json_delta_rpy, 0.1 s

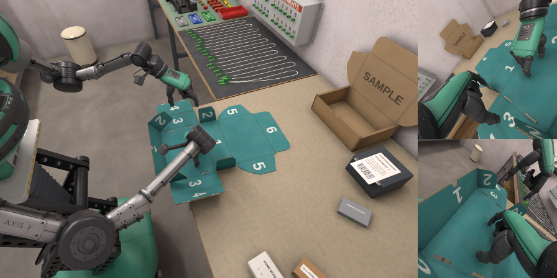R 498 -28 16, 1 0 -100, 4 100 0, 45, tips 15 6 123, 15 89 124, 6 44 74, -10 40 65, -22 39 59. L 517 144 101, 9 -3 -100, -89 44 -9, 54, tips 15 1 125, 15 -93 125, 6 -44 75, -10 -40 66, -21 -39 60. Base. Camera 419 -531 693, 17 62 -76, 95 -30 -4

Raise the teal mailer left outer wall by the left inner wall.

{"right": {"grip": 0.32}, "left": {"position": {"x": 0.0, "y": 4.7, "z": -0.3}, "rotation": {"roll": -0.2, "pitch": -0.9, "yaw": -2.4}, "grip": 0.42, "thumb": {"thumb_x": 0.1, "thumb_y": -3.8, "thumb_z": -5.4}, "index": {"index_x": 0.5, "index_y": 3.7, "index_z": -5.4}}}
